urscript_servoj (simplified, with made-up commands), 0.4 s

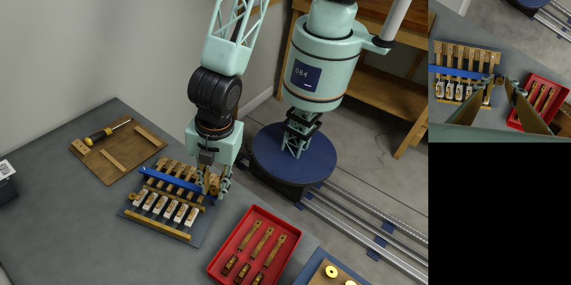R joints -7 51 98 0 31 166, 835 100 93, 0 0 -100, -36 93 0, 35. Torso joints 148. Base. Camera 1207 422 785, -53 -46 -72, -66 75 1
servoj([-0.1233, 0.8853, 1.7185, 0.0023, 0.5369, 2.8972])
rq_move(204)
set_torso([0.148])
set_base([0.000, 0.000, 0.0000])

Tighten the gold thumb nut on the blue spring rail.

servoj([-0.1232, 0.8854, 1.7180, 0.0023, 0.5378, 2.2428])
set_base([0.000, 0.000, -0.0003])
